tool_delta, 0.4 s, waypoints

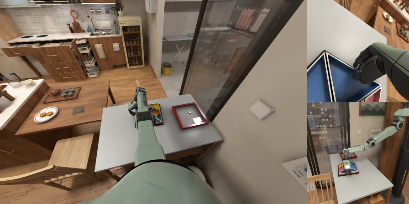R -169 804 613, 23 97 0, -97 22 -7, 15, tips 19 39 149, 31 73 150, 8 73 150, -13 49 77. Base. Camera 848, 0 72 69, 100 0 0

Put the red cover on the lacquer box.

R502490472500500501505t500497500i500504500m500504500r500500501 B500500500
